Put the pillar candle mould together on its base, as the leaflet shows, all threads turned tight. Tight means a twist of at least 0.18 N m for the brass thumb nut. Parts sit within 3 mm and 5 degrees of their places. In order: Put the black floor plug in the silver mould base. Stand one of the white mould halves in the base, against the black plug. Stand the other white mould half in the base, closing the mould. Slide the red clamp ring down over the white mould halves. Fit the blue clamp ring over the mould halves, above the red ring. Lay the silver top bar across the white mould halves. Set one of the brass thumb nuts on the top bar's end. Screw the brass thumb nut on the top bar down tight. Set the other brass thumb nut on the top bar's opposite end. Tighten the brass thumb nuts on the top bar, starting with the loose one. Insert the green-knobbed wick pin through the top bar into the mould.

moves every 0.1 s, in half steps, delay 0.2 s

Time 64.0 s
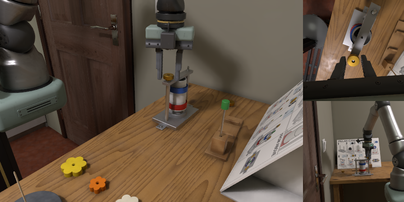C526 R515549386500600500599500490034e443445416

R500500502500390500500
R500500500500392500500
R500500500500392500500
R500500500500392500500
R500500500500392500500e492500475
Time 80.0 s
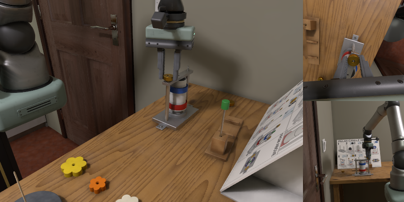C526 R515549386500600500407500537026e438446399

R500500500498610500500e505498517
R500500500500608500500
R500500500500608500500
R500500500500610500500
R500500498500608500500
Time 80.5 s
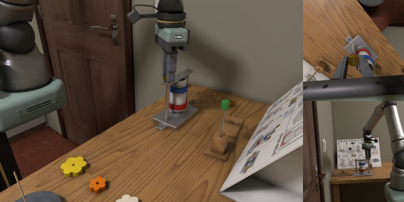C526 R515549386500600500486500599026e439445405

R500500498500608500500
R500500498500610500500
R500500498500610500500
R500500500500462500500
hold
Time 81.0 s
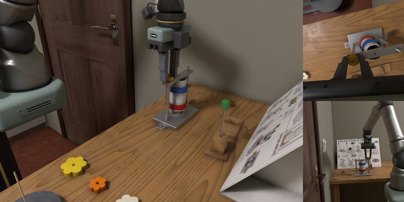C526 R515549386500600500584500554027e442445412

hold
hold
hold
R498500500500544500500
R498500500500592500500
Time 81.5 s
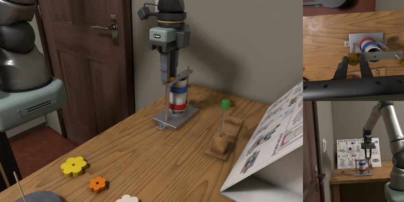C526 R515549386500600500559500581025e441445410

R500500500500610500500
R500500500500610500500
R500500500500610500500e506502513
R500500498500604500500
R500500498500564500500
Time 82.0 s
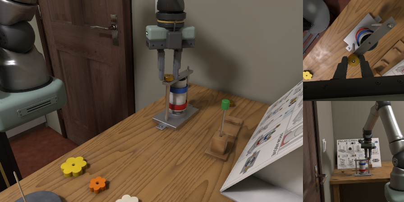C526 R515549386500600500600500497026e443445415

R500500502500522500510
R500500500500506500508
hold
hold
hold
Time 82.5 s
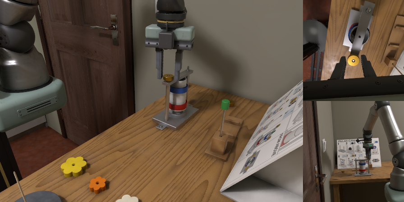C526 R515549386500600500595500469034e443445417

hold
R500482502500498500500
R507464505500494500500
R535464519500476500500
R568476534500454500503
R586498544500442500500
R588516545500440500500
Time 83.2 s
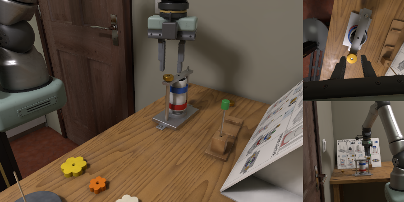C526 R518543388500600500597500477034e443445417

R588534545500440500500
R586544544500442500504
R581550542500444500500
R581554542500444498500
R582554544500444498500
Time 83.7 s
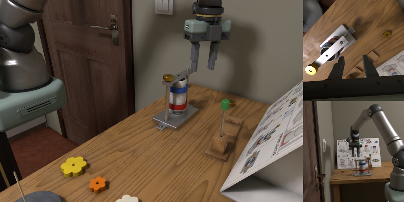C526 R542548400499600500594501533041e460457417

R580554544500446500503
R575556541500448500500
R568558534502454498500
R541552520502472498500
R515542508500490498500
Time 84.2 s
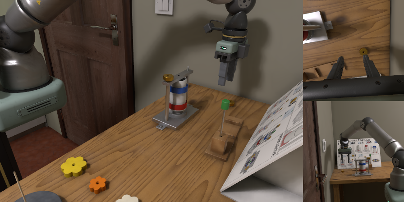C526 R566565413499600500561501579044e481484418

R505522503
R500508500500500500500
hold
hold
R500510500
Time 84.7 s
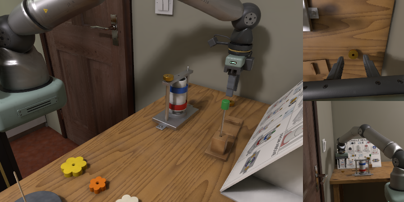C526 R570573415500600500554500584044e484488419

R500522500e503508491
R500534500500498500500
R500540498
R498538500
R500526500
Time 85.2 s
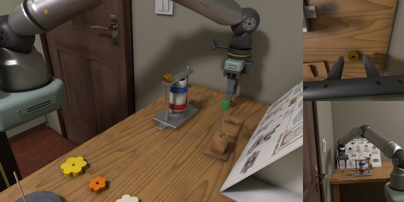C526 R570577414500600500554500584044e484490417

R500514500
hold
hold
R500498500500500500472
hold
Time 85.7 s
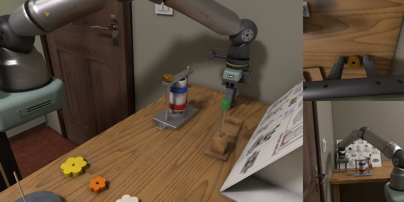C526 R570583414500600500553500585044e486492417

R500500500
hold
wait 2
R500480500
R496458499500496500500
R475434494500476500500
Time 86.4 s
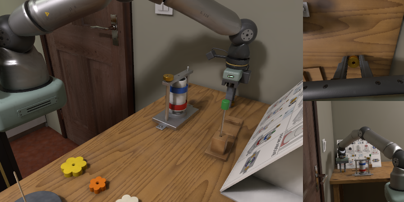C526 R570583414500600500553500585026e485492417

R454420489500456500500
R439412487500444500500
R433416486500436502500
R431418484500434502500
R431420484500434502500
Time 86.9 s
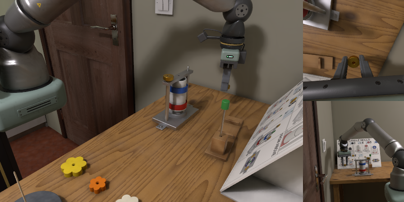C526 R561565413501600500526500596026e476475415

R429428485500434502500
R429442485500434502500
R431462484500434500500
R437482485500438500500e444464478
R454500489500454502500
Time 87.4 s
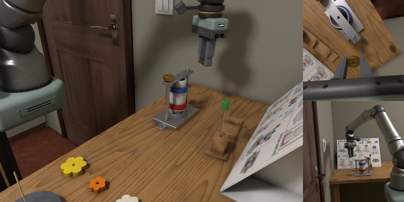C526 R542545408500600500464500593026e457455409

R472512492500472502500
R488510498
R496502501500498500500
hold
hold
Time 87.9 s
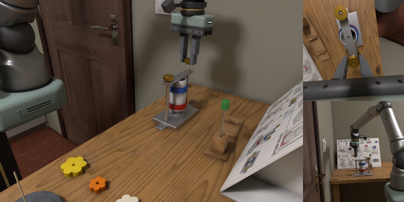C526 R530544406500600500432500573026e448450406

R502506500
R504512499
R502516500
R500516500
R500516500
R500514500
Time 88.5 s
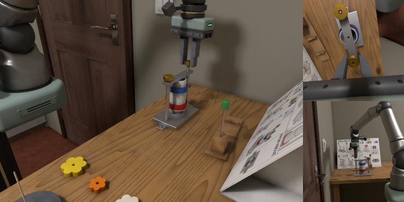C526 R531546406499600500432500574026e449450406

hold
hold
R500500500
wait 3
R500500500500500500510
R500500500500500500508
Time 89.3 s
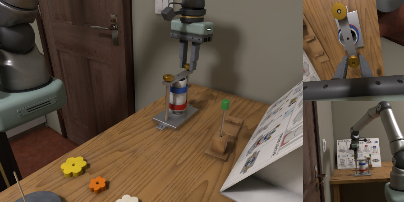C526 R531548406500600500432500574026e449451406

hold
hold
R502502500
R502504502
R503504504500482500500
R503502504502438500500
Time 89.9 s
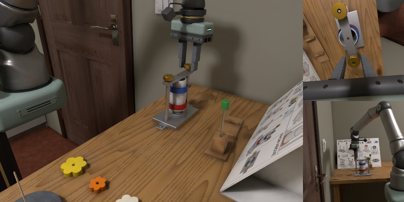C526 R531549406500600500432500574034e450451406

R502500500502404500500
R500500498500394498500
R498500500500392498500
R500500500500392500500e499510466
R500500500500426500482
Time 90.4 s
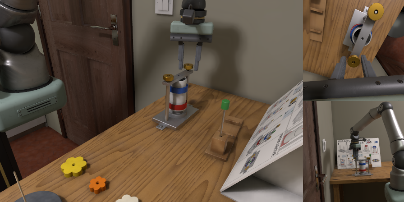C526 R531549406500600500400500510034e450452401

R500500500500512500500
R500500500500582500500
R500500500500606500500
R500500500500610500500
R500500500500610500500
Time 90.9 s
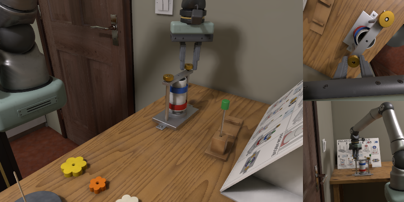C526 R531549406500600500400500508025e449453399

R500500500500608500500e504496524
R500500500500608500500
R500500500500608500500
R500500500500608502500
R500500500500608502500
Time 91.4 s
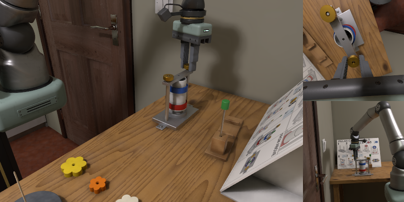C526 R531549406500600500457500590025e450451407

R500500500500610500500
R500500500500610500500e503498520
R500500500500608500500
R500500500500608500500
R500500500500608500500
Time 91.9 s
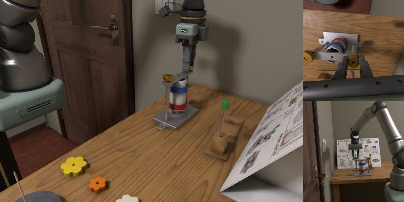C526 R531549406500600500557500582025e451450414

R500500500500608500500
R500498500500608500500
R500498500500608500500e503502520
R500498500500610500500
R500498498500610500500
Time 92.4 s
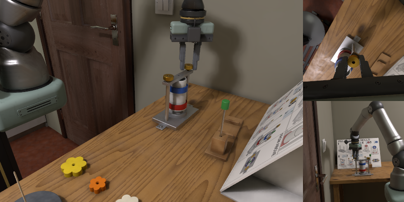C526 R531549406500600500600500493025e452450422

R500498500500608502500
R500498500500608502500
R500498500500608500500
R500498500500574500510e502502512
R500498500500490500508
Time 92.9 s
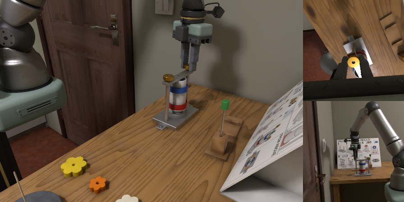C526 R531549406500600500534500406025e454451430

R500500498500420500500
R500502500500394500500
R500500500500390500500
R500500500500390500500
R500500500500390500500
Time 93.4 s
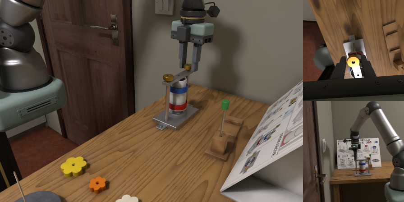C526 R531549406500600500575500434033e453451427

R500500500500392500500e493498469
R500500500500392500500
R500500498500392500500
R500500500500392500500
R498500500500392500500
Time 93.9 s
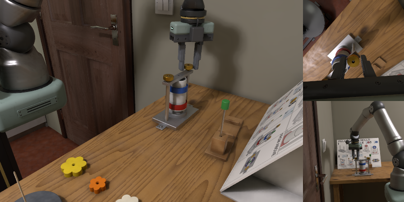C526 R531549406500600500595500532033e452450420

R498500500500392500500
R500500502500392500500
R500500500500392502500
R500500500500390502500e499504468
R500500500502390500500
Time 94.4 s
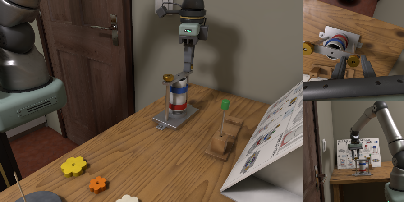C526 R531549406500600500520500598033e450450414

R500500500502392500500
R500502500500392500500
R502500500500392500500
R500500500500392500500
R500500500500392498500e497506468
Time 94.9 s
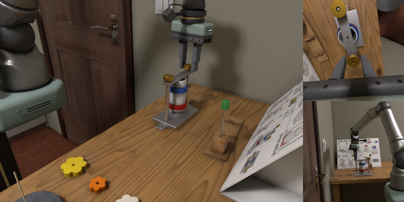C526 R531549406500600500425500566033e450451406

R500500500500392500500
R500500498500392500500
R500500500500408500500
R500500500500450500500
hold
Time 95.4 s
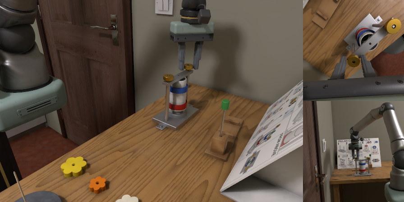C526 R531549406500600500404500470033e449453398

hold
hold
R500500500500548500482
R500500500500594500500
R500500500500608500500
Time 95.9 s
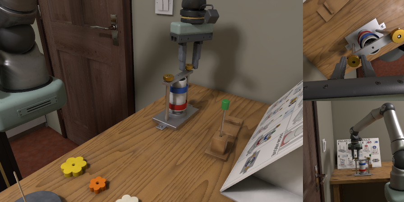C526 R531549406500600500407500463033e449454396

R500500500500608500500e500494524
R500500500500608500500
R500500500500608500500
R500500500500608500500
R500500500500610500500
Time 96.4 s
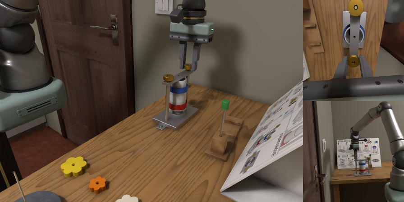C526 R531549406500600500427500568025e450451405

R500500500500610500500
R500500500500608500500e503498520
R502500500500608500500
R502500500500608500500
R502500500500610500500
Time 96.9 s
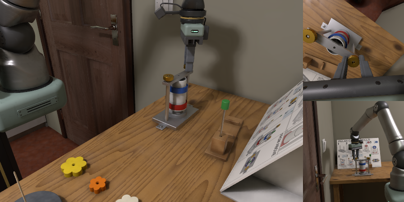C526 R531549406500600500512500599025e450450411

R500500500500608500500
R500500500500608500500
R500498500500608502500
R500498500500608502500e505502517
R500498498500608500500
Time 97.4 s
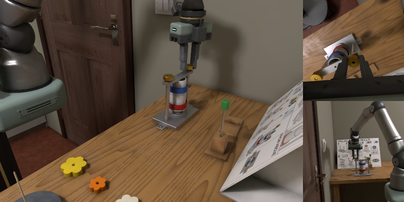C526 R531549406500600500592500539025e451450419

R500498498500610500500
R500498498498610500500
R500498500498608500500
R500498500500608500500
R500498500500608500500
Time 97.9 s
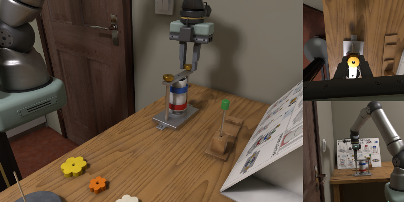C526 R531549406500600500580500440025e452450425

R500498500500594500510e505504517
R500498500500516500508
R500498500500434500500
R500500498500398500500
R500500500500390500500
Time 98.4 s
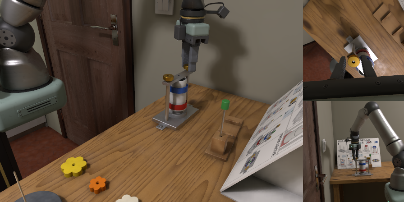C526 R531549406500600500537500407033e453451430

R500500500500390500500
R500502500500392500500
R498502500500392500500e495498470
R498500500500392500500
R500498500500392500500
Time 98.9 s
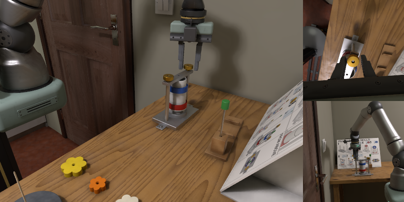C526 R531549406500600500599500485033e452450424

R500500502500390500500
R500500500500392500500
R500500498500392500500
R500500500500392500500e497502470
R500500500500392500500
